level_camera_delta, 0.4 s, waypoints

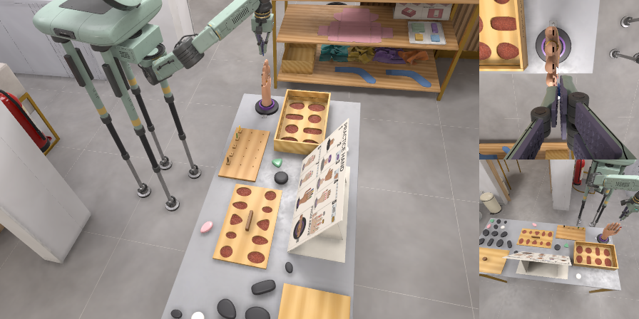R 22 822 1334, -2 100 0, -97 -2 24, 1. Base. Camera 1125, -7 75 65, 100 10 0

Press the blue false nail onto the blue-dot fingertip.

R501524504500500500499 B500500500
